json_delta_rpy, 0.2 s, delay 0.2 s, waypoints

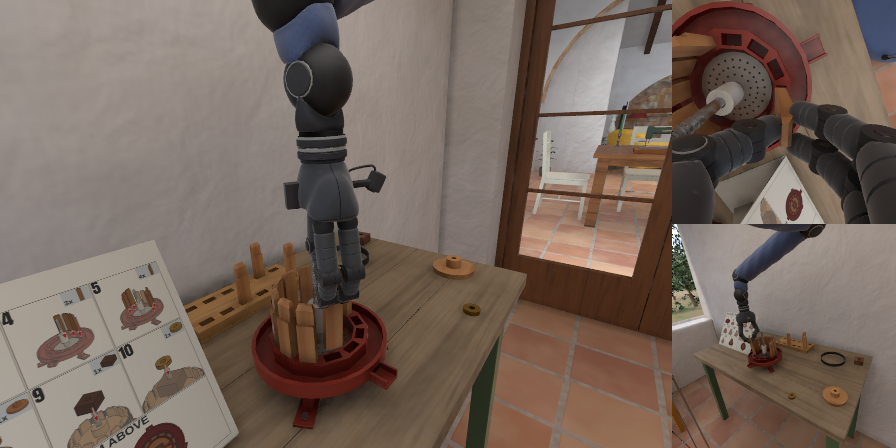R 563 -236 196, 1 -2 -100, -61 79 -2, 3, tips 0 -13 176, 15 13 178, -15 13 178. Base. Camera 427 132 418, 30 -90 -31, -95 -30 -5

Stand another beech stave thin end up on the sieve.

{"arm": {"position": {"x": 5.7, "y": -3.0, "z": -14.2}, "rotation": {"roll": 0.1, "pitch": 0.0, "yaw": 0.0}, "grip": 0.00, "thumb": {"thumb_x": 0.0, "thumb_y": 12.7, "thumb_z": -5.9}, "index": {"index_x": 0.0, "index_y": -8.7, "index_z": -3.1}, "middle": {"middle_x": 0.0, "middle_y": -10.7, "middle_z": -4.8}}, "base": {"forward": 0.1, "left": 0.0, "turn_left": 0.0}}
